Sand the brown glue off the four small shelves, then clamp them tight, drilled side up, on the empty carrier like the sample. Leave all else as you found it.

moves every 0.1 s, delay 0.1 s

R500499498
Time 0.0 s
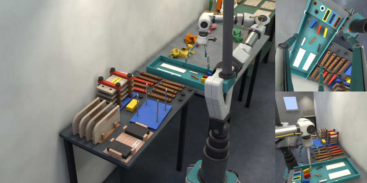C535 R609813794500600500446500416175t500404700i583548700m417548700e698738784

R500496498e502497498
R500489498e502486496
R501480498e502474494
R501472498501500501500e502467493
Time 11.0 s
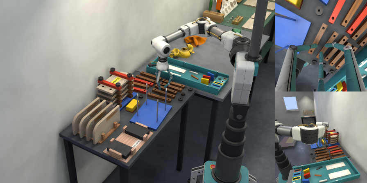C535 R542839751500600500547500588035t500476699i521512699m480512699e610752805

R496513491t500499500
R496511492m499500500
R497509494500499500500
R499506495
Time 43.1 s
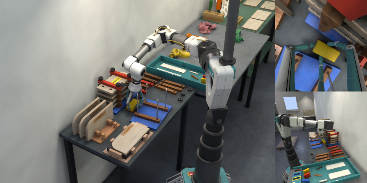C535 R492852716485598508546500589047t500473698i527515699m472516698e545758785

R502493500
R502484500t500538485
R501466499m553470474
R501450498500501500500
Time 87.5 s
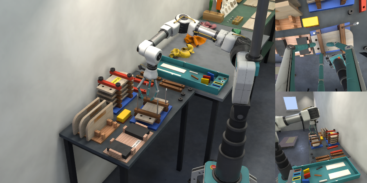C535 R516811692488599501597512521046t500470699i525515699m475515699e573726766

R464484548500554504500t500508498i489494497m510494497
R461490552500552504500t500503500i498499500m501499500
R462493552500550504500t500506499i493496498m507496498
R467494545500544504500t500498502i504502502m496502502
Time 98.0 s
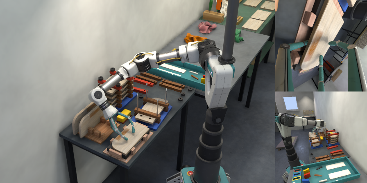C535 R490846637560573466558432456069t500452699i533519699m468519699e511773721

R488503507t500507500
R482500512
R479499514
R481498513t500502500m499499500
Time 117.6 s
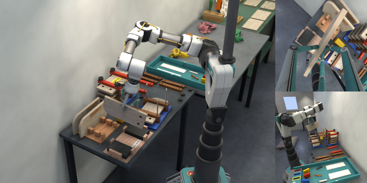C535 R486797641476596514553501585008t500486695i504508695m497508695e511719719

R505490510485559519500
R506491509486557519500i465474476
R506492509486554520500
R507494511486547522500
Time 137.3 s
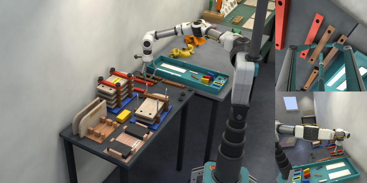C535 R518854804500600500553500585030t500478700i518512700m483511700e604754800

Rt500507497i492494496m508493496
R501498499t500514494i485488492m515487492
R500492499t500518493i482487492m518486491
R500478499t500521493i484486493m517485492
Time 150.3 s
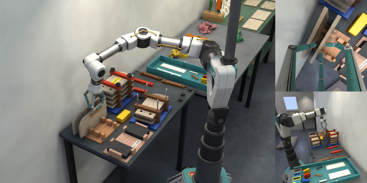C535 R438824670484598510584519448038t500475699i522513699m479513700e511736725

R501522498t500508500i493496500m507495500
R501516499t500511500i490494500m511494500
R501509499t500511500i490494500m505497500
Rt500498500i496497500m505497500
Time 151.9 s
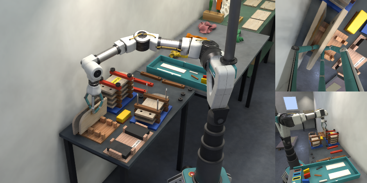C535 R440824668496600502585505447008t500487697i504508697m497508697e510739725

R546486470488500482500i462472473m537471473
R551491467488500481500i462473474m536471474
R554494466488500480500m536472474
R554495466488500480500t500535484i463474475m535472475
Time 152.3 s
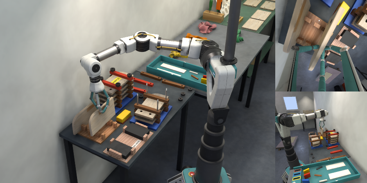C535 R457819658518598489583479449008t500487697i505508697m498508697e510742726

R555495466488500480500
R555497466487500480500m535473475e501522504
R552502468487500480500
R545508471488500480500
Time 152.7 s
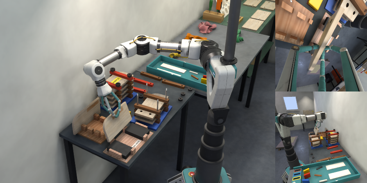C535 R477818645540588475575453454008t500487697i505508697m498508697e511750728

R533516479489500483500
R522520486491500486500
R511516493494500491500
hold
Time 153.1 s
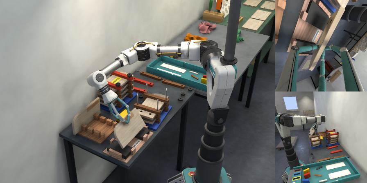C535 R489823638556575465564434460008t500487697i505508697m498508697e511760727

hold
hold
hold
R501501499502502498500t500532486i466476478m532474478
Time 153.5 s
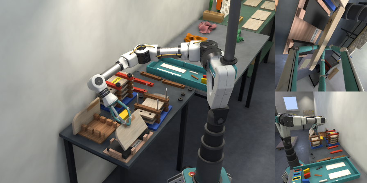C535 R490825637558573464562432462008t500487697i505507697m498508697e511761726

R501505499504503497500t500528489i470478482m527477482
R502509498505504496500t500525490i474480484m524479484
R502513498505504497500t500519494i481486490m518484490
R502513498t500507498i493495497m506495497
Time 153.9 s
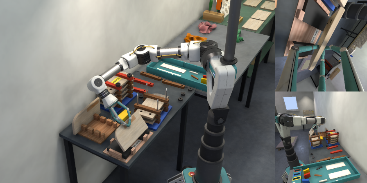C535 R490827637559573465559432456008t500486697i505507697m498508697e511763724

R501511499t500500499i500501500m500501500
R499508500t500500499i501501500m499501500
R498506501t500502499i499500499m501500499
R499506501t500501500i500500499m501500500
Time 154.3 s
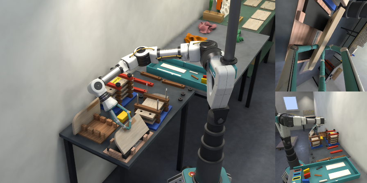C535 R489831637559573466557432454013t500483697i507509698m496509698e511764723

R499506501t500499500i502501500m498501500
R500506500t500492501i510504501m488505501
R500507500t500495501i507502502m490502501
R501506499t500490500i511504501m487503501
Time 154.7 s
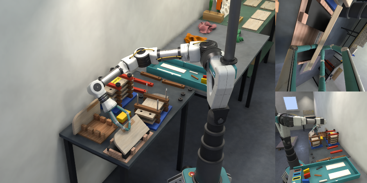C535 R488834638559573466557432454025t500475699i513511698m489512698e511766722

R501506499t500494500i507502501m492501501
R502506499t500490500i509503501m490503501
R501506499t500494500i507502500m493502500
R502508499t500494500i507503500m493503500
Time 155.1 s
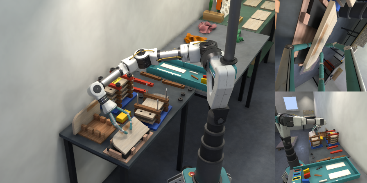C535 R488837638559573466557432454048t500462700i523514700m477514699e512767721

R502509498t500495500i506503500m494503500
R503510498m495503500
R503510498t500497499i505503500m494503500
R503510498t500500499m496502500
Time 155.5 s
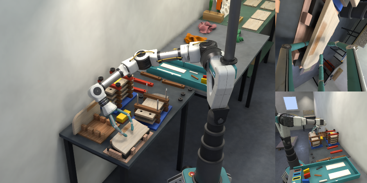C535 R489840637559573466557432454064t500454700i530517700m470518699e512769720

R503511498
R503511497t500504500
R503511498t500505500
R501509499t500506500
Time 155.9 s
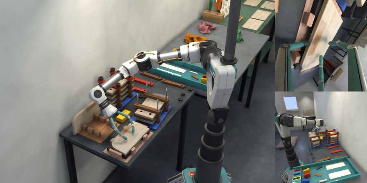C535 R489845637559573466557432454070t500452699i533519699m467519699e512771719

R497507502t500507500
R489503507t500507500
R482500512
R479499514t500504500
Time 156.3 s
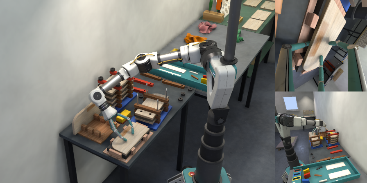C535 R487847638559573466557432454065t500460699i533519699m467520699e512772717

R481498512t500507499i490495498m510493498
R488498508t500501500i501500500m500499500
Ri502501501
Rm494502501
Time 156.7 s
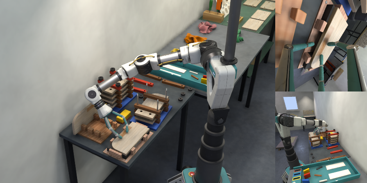C535 R480847642559573466557432454057t500464699i530517699m471518699e512772713

Ri502501500m496501501
Rm499500501
R502497500500498501500t500497500i502501499m498501500
R501489502499491505500i502501500
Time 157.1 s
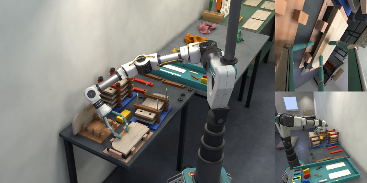C535 R480847642559573466558432455065t500462699i533519699m466520700e512772713

R502480507497481510500
R502474520496468517500
R503473534494458522500
R503477549493452525500
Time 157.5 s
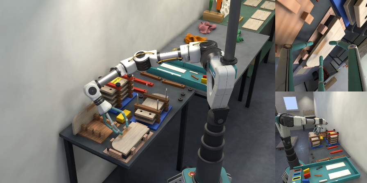C535 R480840649554582481579443480068t500460699i535520699m465521700e510763718

R504482558493450525500
R505487563493450525500
R505489563493450525500e519468567
R506495559493450526500e525474568
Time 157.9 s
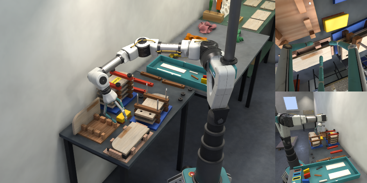C535 R479836672532595499588471537068t500460699i535520699m465521700e514751739

R507502552493451525500e530482566
R507511538494457522500
R505516523496466517500
R503513510497479510500
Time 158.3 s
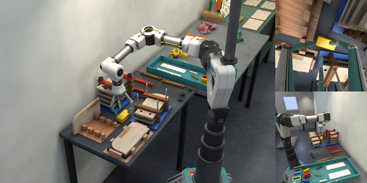C535 R479840687504600501561497579068t500460699i535520699m465521700e523746759

R502507502499490505500
hold
hold
hold
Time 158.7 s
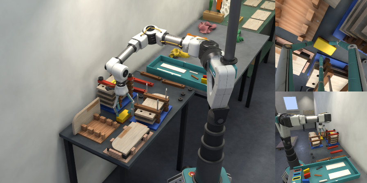C535 R479842688500600500554500584068t500460699i535520699m465521700e524747761

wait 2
R501505500
R501512500
R501519500
R500522499t500502500i498499500m502498500
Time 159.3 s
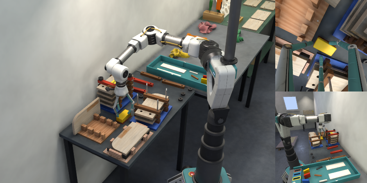C535 R479844688500600500554500584068t500460699i535520699m465521700e524749761

R501520499t500508500i493496500m507496500
R501516499t500511500i490494500m510494500
R501509499t500511500i490494500m511494500
Rt500500501i499500500m501499500
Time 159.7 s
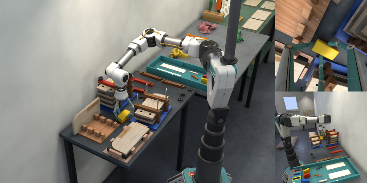C535 R478851688500600500554500584054t500467699i529516700m471517700e523751760

R501503500t500515496i479489494m521488494
Rt500531489i459477483m540477483
Rt500543482i446470472m554470472
R502500500t500541484
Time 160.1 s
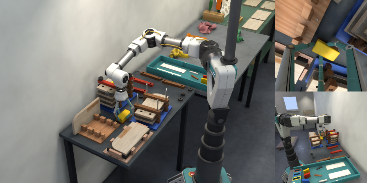C535 R478852688500600500554500584048t500471698i527515699m472515699e523752760

R502496500t500539485
R502489500t500537486
R501473499m553471473
R501457499
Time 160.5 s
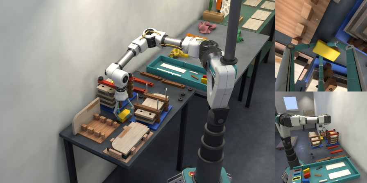C535 R478850688500600500554500584047t500473697i527516699m473515699e524750761

R501441499
R502434499e505470506
R502434497
R503440493
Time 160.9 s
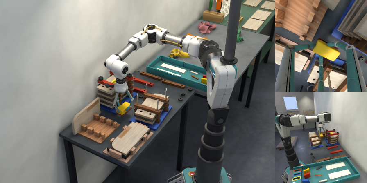C535 R478831688499600500554500584047t500473697i527516699m473516699e525741763

R506455484
R509472472i447471473m554472473
R513493457500499499500
R516510447
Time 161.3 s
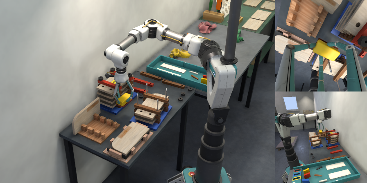C535 R480816682500600500554500584047t500473697i527516699m473516699e523736758

R518521443
R518524443500499500500e480507461
R517527448t500536487i446471472e482509461
R515531454e485514465
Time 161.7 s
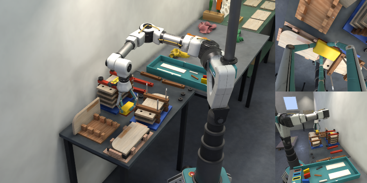C535 R486823663500600500553500585047t500473697i527516699m473516699e516738744

R511534467
R508533480
R505526490
R503519496i445472472m555472472
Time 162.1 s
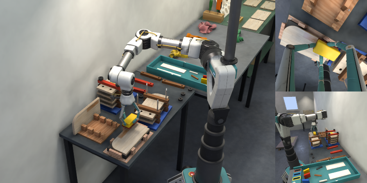C535 R490835652501600500553499585047t500473697i527516699m473516699e512744736

hold
R501504500
hold
hold
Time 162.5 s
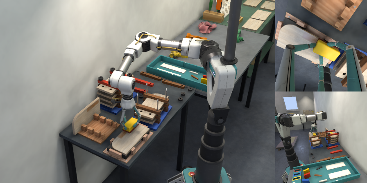C535 R490839652500600500553500585047t500473697i527516699m473516699e512746736

R501499499
hold
R501501499
R499503497t500535488i444473472m556473472
R492504485
R483504472
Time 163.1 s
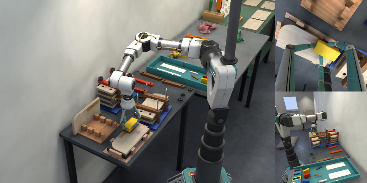C535 R490840652501600500553500585047t500473697i527516699m473516699e512746734

R477503461
R474503458
R474504457
R477504462
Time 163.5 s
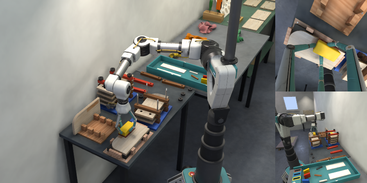C535 R482840640501600501553499585047t500474697i526517698m473517699e509748719

R492504485
R509504511
R521504532
R527504542
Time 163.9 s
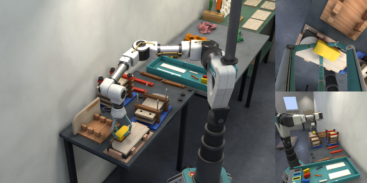C535 R480840635501600500553499585047t500473697i527516698m473516699e509748719

R528504544t500534488m557474471
R526504538
R511505515
R495505488
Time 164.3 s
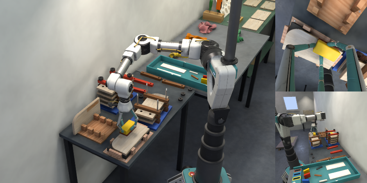C535 R488840649500600500553500585047t500473697i527516698m473517698e512747733

R482505468
R476505458t500533489i445474473m555474473
R474505456
R477504460t500532489i444474472m556473472
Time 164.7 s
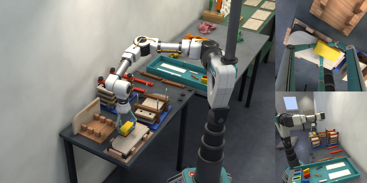C535 R482840640501600501553499585047t500474697i527517698m473518699e509749719

R492504484
R509504511
R521504532
R527504542i443474472m557473471
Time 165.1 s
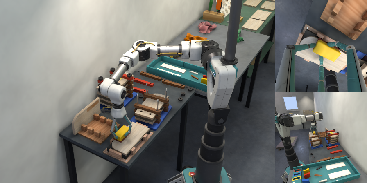C535 R480840635501600500553499585047t500473697i527516698m473517699e509749719

R528504544
R527504541m556474472
R520504529
hold
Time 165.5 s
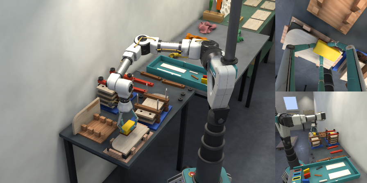C535 R488840650500600500553500585047t500473697i527517698m473517698e512748734

hold
R503504501
Rt500531490i443475472m557474471
R503502501
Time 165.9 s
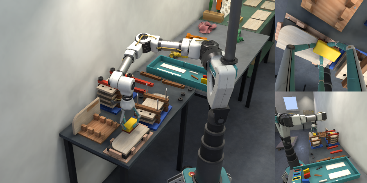C535 R489840652500600500553500585047t500473697i527517698m473517699e512748735

R503490501
R502476501
R500460503
R498454509i442474471
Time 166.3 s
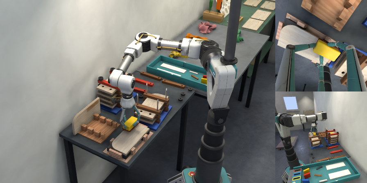C535 R489833653500600500553500585047t500473697i527517699m473517699e513745737

R493466524
R487484539
R482502552
R480514558500501500500e518505539
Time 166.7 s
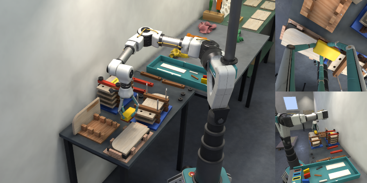C535 R485826664500600500553500585047t500473697i527517699m473517699e517742747

R480521558e518509536
R481526554
R485536544
R489545532t500530491i442475471m557475471
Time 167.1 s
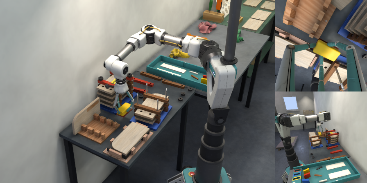C535 R478835683500600499553500585047t500473697i527517699m473517699e522745759

R495546517
R498541507501500501500
R501529501
R501518499
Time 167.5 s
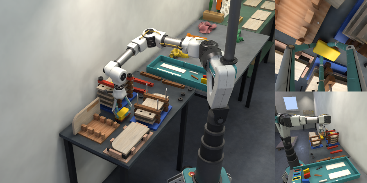C535 R476850688500600500553500585047t500473697i527517699m473517699e523752759

R501508498
hold
Rt500529491i443476472
hold
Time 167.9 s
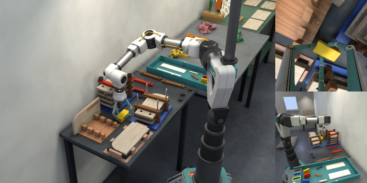C535 R476852688500600500553500584047t500473697i527517699m473517699e523753759

hold
R501499499
hold
hold
Ri442476471
R501499499500500500500
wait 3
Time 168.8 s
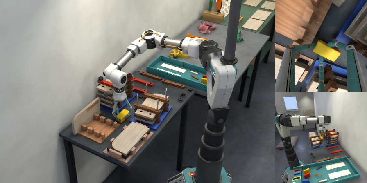C535 R476852688500600501553499585048t500473698i527516699m473517699e523753759

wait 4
Rt500523494i454478480m547478480
R501500499t500509498i480492495m520492495
R501501499t500499500i500501500m500500501
Ri501501500m499501500
Rt500499500i501501500m499501500
Rt500498500i501501500m499501500
Rt500494500i503502500m497502500
Rt500490501i506503500m494503500
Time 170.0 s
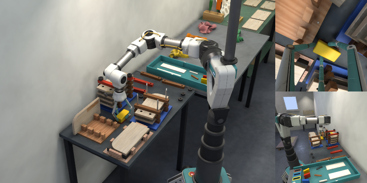C535 R476852688500600500553500585055t500470698i530519699m470519699e523753759

Rm495502500
Rt500495501i503500500m497500500
Ri500499501
R501498499
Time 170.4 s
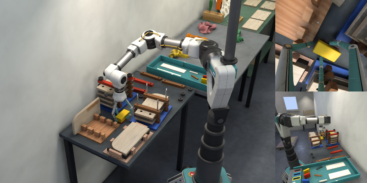C535 R476852688500600500553500585068t500460699i535520700m465520699e523753759

R501497499
R501493499
R502488499
R502479499501497501500
R502471498504493501500
